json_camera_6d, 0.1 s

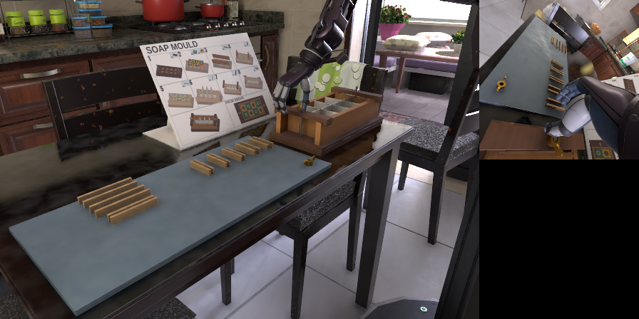R 140 -134 973, 1 91 42, -92 17 -35, 47, tips 13 8 104, 18 67 105, 3 68 105, -11 68 102, -23 70 92. Base. Camera 1166, -1 -91 -42
{"arm": {"position": [0.140, -0.134, 0.973], "rotation": [0.393, 0.378, -0.838, -0.919, 0.174, -0.353], "gripper": 0.047, "thumb": [0.013, 0.008, 0.104], "index": [0.018, 0.067, 0.105], "middle": [0.003, 0.068, 0.105], "ring": [-0.011, 0.068, 0.102], "little": [-0.023, 0.070, 0.092]}, "base": [0.000, 0.000, 0.000]}

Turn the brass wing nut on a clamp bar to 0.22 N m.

{"arm": {"position": [0.124, -0.138, 0.980], "rotation": [0.457, 0.369, -0.809, -0.890, 0.194, -0.414], "gripper": 0.043, "thumb": [0.013, 0.011, 0.104], "index": [0.017, 0.067, 0.105], "middle": [0.003, 0.068, 0.105], "ring": [-0.010, 0.069, 0.102], "little": [-0.023, 0.070, 0.092]}, "base": [0.000, 0.000, 0.000]}
